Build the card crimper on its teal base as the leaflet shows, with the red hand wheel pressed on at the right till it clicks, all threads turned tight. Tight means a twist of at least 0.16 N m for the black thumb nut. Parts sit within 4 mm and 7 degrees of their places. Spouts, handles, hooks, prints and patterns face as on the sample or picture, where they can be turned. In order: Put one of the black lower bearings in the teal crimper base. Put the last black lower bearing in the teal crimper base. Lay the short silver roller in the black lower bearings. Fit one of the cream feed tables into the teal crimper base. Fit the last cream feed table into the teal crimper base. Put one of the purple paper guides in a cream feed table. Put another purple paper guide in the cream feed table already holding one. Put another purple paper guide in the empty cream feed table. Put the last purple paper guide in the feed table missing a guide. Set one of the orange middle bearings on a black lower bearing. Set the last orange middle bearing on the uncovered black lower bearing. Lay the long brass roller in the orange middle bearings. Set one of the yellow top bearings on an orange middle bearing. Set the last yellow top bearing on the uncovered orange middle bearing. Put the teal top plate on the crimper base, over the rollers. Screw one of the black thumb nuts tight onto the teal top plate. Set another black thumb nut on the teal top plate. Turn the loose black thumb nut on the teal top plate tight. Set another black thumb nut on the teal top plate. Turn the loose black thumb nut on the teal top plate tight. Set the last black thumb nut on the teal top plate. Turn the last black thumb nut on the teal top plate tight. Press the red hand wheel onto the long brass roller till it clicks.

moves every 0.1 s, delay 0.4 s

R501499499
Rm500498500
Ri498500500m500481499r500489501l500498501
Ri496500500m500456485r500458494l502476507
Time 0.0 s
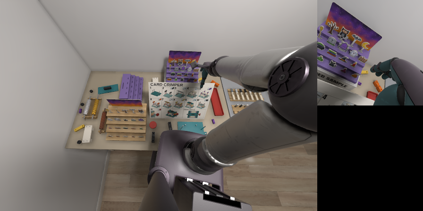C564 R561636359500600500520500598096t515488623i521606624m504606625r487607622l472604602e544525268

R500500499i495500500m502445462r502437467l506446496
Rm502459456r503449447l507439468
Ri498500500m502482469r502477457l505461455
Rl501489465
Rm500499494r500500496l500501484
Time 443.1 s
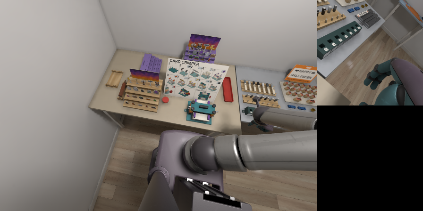C564 R645676301500600501600500495031t515524624i524569625m507570625r490540566l479539560e603549256

R493498502500499500500
R486496506500497500500t500497500i500503500m500503500
R472492513500495500500
R458489520500492500500t500495500i500505500m500505500
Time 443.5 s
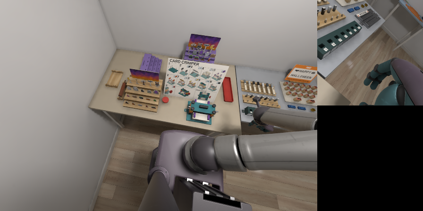C564 R645677301500600501600500495031t515524624i524569625m507570625r490540566l479539560e603550256

R446486525500490500500e484485512
R438484529500488500500t500495500i500505500m500505500e481484514
R433483531500487500500e480484516
R431483531500487500500t500495500i500505500m500504500e478485519
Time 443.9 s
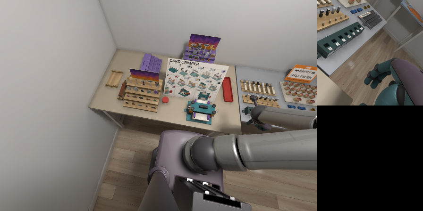C564 R640675303500600501600500498036t515521624i524572625m507572625r490540566l479539560e602548257

R431484532500487500500e479486521
R431485532500487500500t501495500i500504500m500504500e481489523
R430488532500486500500e484493527
R430492532500486500500e488497530
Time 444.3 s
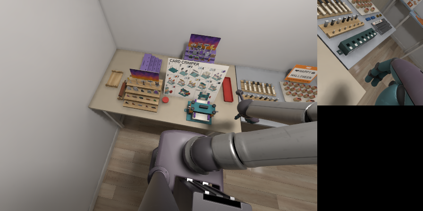C564 R622671313500600501599500511046t515517624i524577626m507578625r490540566l479539560e596544261

R430496532500486500500e493503536
R430499532500486501500t500496500i500505500m500504500e495508541
R430503532500486501500e497514548
R430507532500487501500e498519555
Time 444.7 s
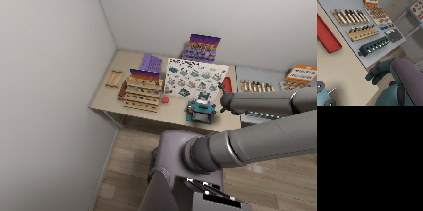C564 R601666323501600501597499525055t515512624i524581625m507582625r490540566l479539560e591540268

R430512532500487500500e496525562
R431515532500487500500e492530565
R432519531500487500500e486534567
R433522530500487500500e481536566
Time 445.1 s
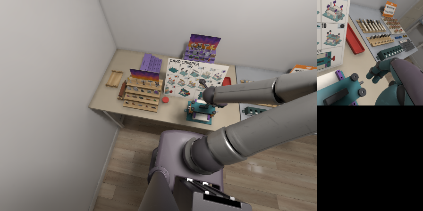C564 R580666333500600501592500539063t515508624i524586626m507585625r490540566l479539560e589541280

R433526529500487500500e475539565
R434528529500487500500e470541562
R435530529500487500500e466542557
R436531529500488500500e463542552
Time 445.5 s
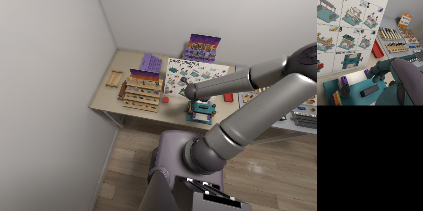C564 R559671343500600500586500551064t515508624i524586626m507586625r490540566l479539560e587550299

R436532529500488500500e460542547
R437532528500488501500
R442532526500488500500
R449532523501490500500
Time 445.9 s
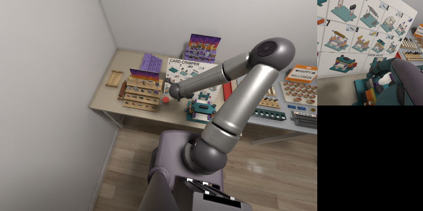C564 R539679353500600500578500562064t515508624i524586626m507586625r490540566l479539560e579562319

R464530516501493500500
R480525509
R492517503
hold
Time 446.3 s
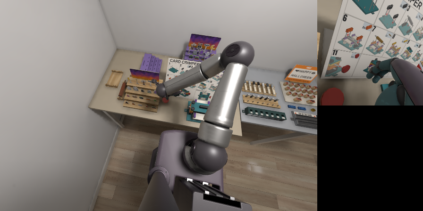C564 R520689362500600499570500572064t515508624i524586625m507586625r490540566l479539560e567575332

hold
hold
hold
hold
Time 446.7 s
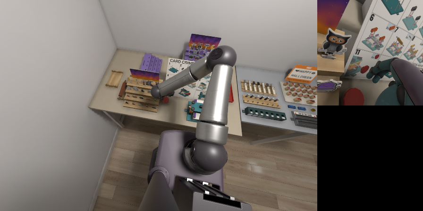C564 R513697365501600500566500575064t515508624i524586626m507586625r490540566l479539560e559583338

hold
hold
R502499498
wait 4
R501504499
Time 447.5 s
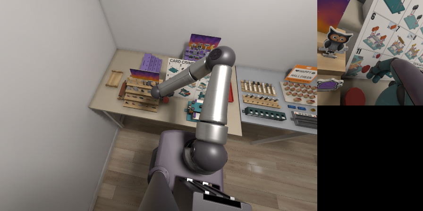C564 R513698365500600500566500575064t515508624i524586626m507586625r490540566l479539560e558584338

R501509498
R502520498e500518506
R502528498
R502532498
R502531498
R501525498
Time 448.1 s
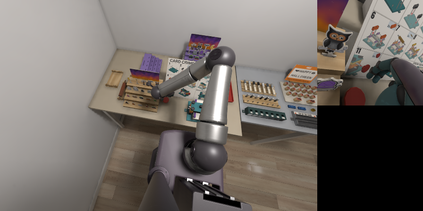C564 R513699365500600500566500575064t515508624i524586626m507586625r490540566l479539560e558584338

R501518498
R501510499
R501505499
hold
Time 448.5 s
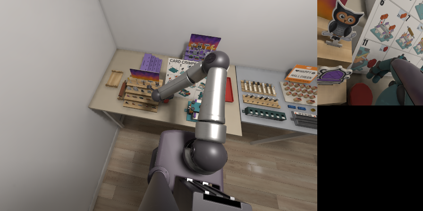C564 R514708365500600500566500575064t515508624i524586626m507586625r490540566l479539560e557592341

hold
hold
Rt500506500i500495500m500495500
hold
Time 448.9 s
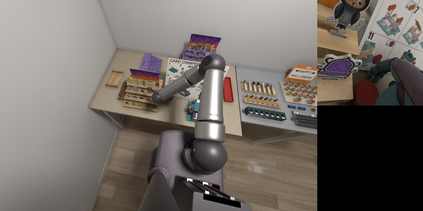C564 R514712365500600500566500575064t515508624i524586625m507586625r490540566l479539560e556595342

Rt500506500i500495500m500495500
Rt500504500i500495500m500495500
Rt500499500i500495500m500495500
Rt499500500i499500500m499500500
Rt500512499i499496500m499496499r500500499l500501499
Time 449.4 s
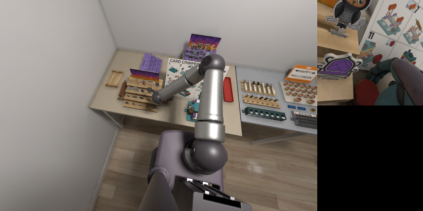C564 R514713365500600500566500575056t515512624i524583626m507582625r490540566l479539560e556595342

Rt501525496i499492499m500492498r500500497l501500497
Rt503530494i499486498m500487497
Rr500500497l501501497
Rt502529493i499483497m500484496r500500497l501500497
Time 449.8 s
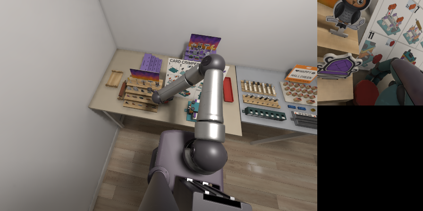C564 R514713365500600500566500575053t515511624i524580626m506579625r490540566l479539560e556595342

Rl500500498
Rr500500497l500500498
hold
Ri498484497m499485496r500501497l500501498
R501498499
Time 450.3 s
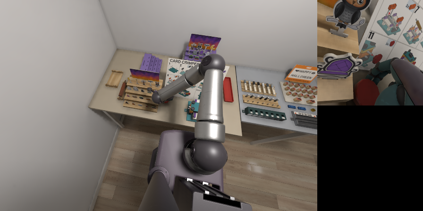C564 R514713365500600500566500575049t515515624i524579626m506579625r490540562l479540556e556595342

R501493499
R504486499499500501500r499501498l500501499
R514476496496502505500
R528466492493505509500
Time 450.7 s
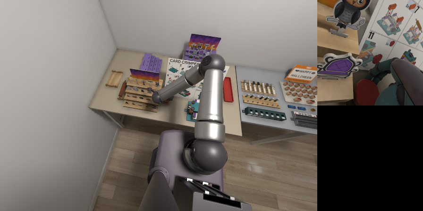C564 R514713365500600500566500575049t515515624i524579625m506579625r490541558l479540553e556595342

R541457488491508514500r500502499l500501499e566457467
R549451486490509516500e575453455
R553449484489510518500
R554448484489510519500
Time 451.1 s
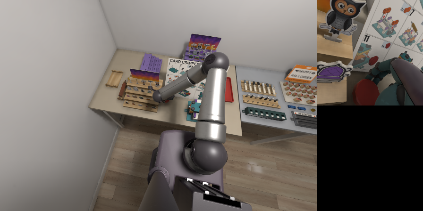C564 R516708364498600498567502574049t515515624i524579625m506579625r490542556l478541552e558592341

R555448483489510520500
R555448483490511520500e563463418
R555449483492511521500e559473413
R556451483493511522500
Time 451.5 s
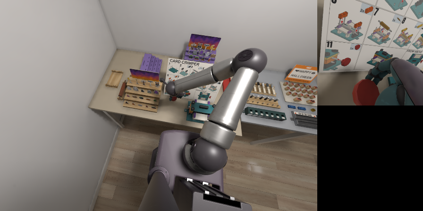C564 R529694360481598489572522566049t515515624i524579625m506579625r490543556l478542551e579579329

R557457482494511523500
R558463482495511523500
R558472481496511523500
R558479481497511523500
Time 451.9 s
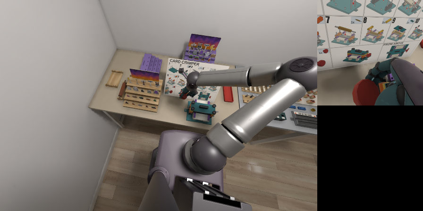C564 R545678355459590482572543554049t515515624i524579625m506579625r490543556l478542551e599566305

R558488480497510524500
R558495480497510524500
R557503480498511524500
R556509480498511523500
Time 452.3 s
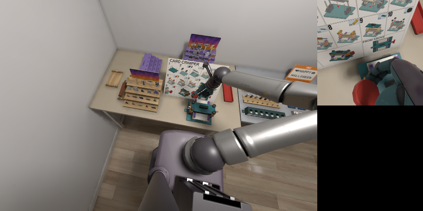C564 R561667350437576484565563543049t515515624i524579625m506579625r490543556l478542551e613566279

R555516480499511523500
R555521480499511523500
R555526480501511523500
R555528480502511523500
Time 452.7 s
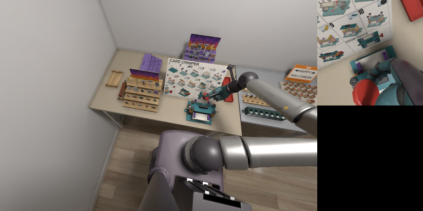C564 R581665344417555492549580533049t515515624i524579625m506579625r490543556l478542551e624583254

R554532479504511523500
R553536479505511523500
R549544481505511521500
R544552483505510518500
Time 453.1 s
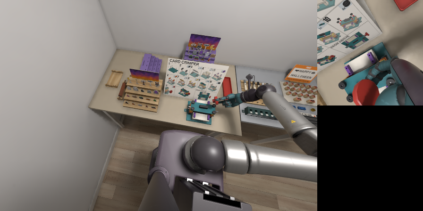C564 R595670339406535501534590529049t515515624i524579625m506579625r490543556l478542551e626597245

R532558487504507514500e494554507
R521559491503505509500
R511549495
R504536497501501502500
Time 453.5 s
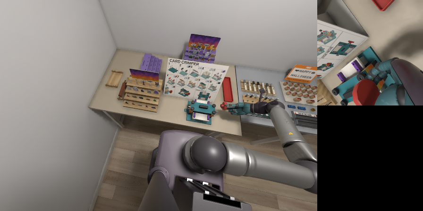C564 R612680334402512513515594530049t515515624i524579625m506579625r490543556l478542551e626616239

R501521498
hold
hold
hold
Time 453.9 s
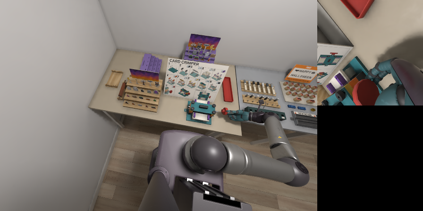C564 R619697331402501519507594533049t515515624i524579625m506579625r490543556l478542551e625632241

hold
hold
hold
hold
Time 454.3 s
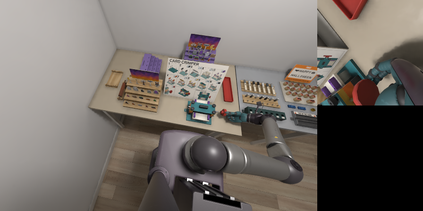C564 R619701331402500519507594533049t515515624i524579625m506579625r490543556l478542551e624635243

R498499500
R497499500
hold
R498499500
hold
Rt503530493i498484497
hold
Rt504534491i498482497m500483495
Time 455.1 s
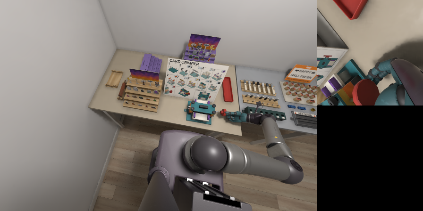C564 R619701331402501519507594533049t515515624i524579625m506579625r490543556l478542551e624635243

R497499500t504541486i498478495m500479493
R495499500t504542486i498477495
R493499500
R492499500t504542486i497477495
R492499500500501500500
R493500500
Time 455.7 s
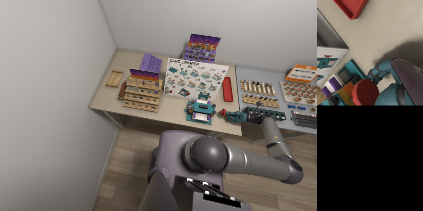C564 R618701331402500519507594533048t516516624i524579625m507578625r490543556l478542551e624635243

R493500501
R492500501
R491499501
R491499501
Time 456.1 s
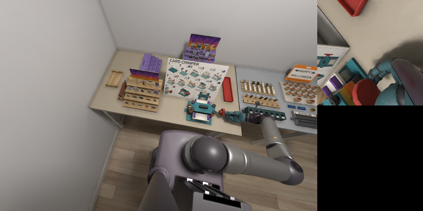C564 R616701331402500519507594533048t516516624i524579625m507578625r490543556l478542551e624635242

R491499501
R491499501
R490499501
R489499502
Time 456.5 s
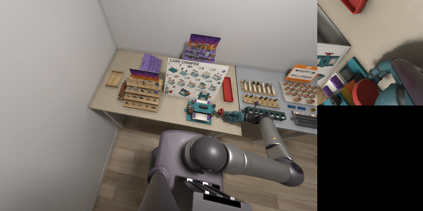C564 R614701332402500520507594533048t516516624i524579625m507578625r490543556l478542551e624635241

R491499501
R491499501
R491499501
R490499502
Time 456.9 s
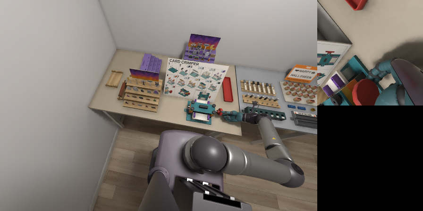C564 R612701332402501520507594533048t516516624i523579625m507578625r490543556l478542551e624635240

R489499502
R487499502
R498499500500500500500
hold
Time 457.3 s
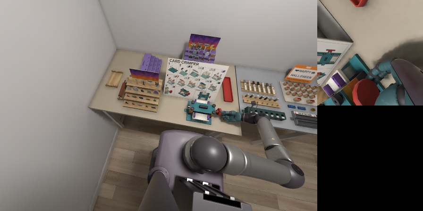C564 R610701332402501520507594533048t515516624i523579625m507578625r490543556l478542551e623635239

hold
hold
hold
hold
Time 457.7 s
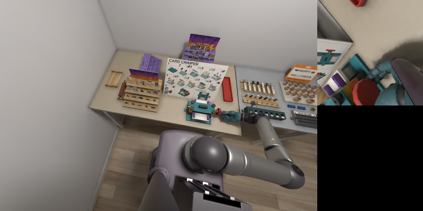C564 R610701333402501520507594533048t515516624i523579625m507578625r490543556l478542551e623635239

R499499500500499500500
R501499500
R502499500
R504499499
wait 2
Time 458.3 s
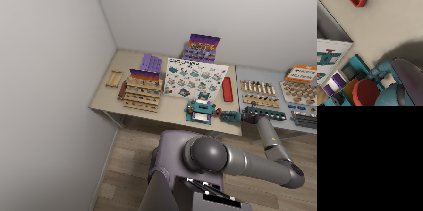C564 R610701332402500520507594533048t515516624i523579625m507578625r490543556l478542551e623635239

hold
hold
R498499500t501522496i499488499m500489498
R496499501t500499500i500499500m500499500
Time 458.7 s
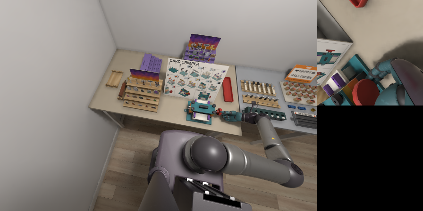C564 R611701332402500519507594533048t515516624i523579625m507578625r490543556l478542551e624636240

Rt500498500i500502500m500502500
Rt500496500i500504500m500504500
R496499500t501489500i500510500m500510500r500499502l500499501
Rt500491500i500510500m500510500r500496504l501497503
Rt500496500i500503500m500504500r500499505l500499504
R500499499i500497500m500498500r500499503l500499503
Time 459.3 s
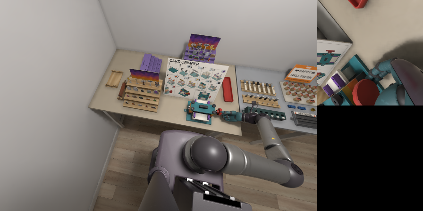C564 R611701332402500519507594533052t515513625i524581626m506580625r490543556l478542551e623636240

R504499499t500502500r500501504l501499505
R509499498
R518498496t500501500r500501503l501500504
R526495494r500500502l500500502
